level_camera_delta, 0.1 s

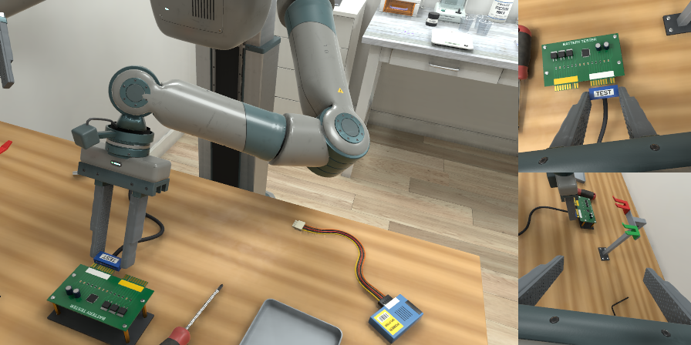R -456 296 628, 33 62 -71, -63 -42 -65, 128. L -198 509 455, -14 91 -40, -94 0 34, 44. Camera 1355, 4 59 80, 100 -7 0

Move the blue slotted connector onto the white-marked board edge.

R500500500 L499499499500500500490
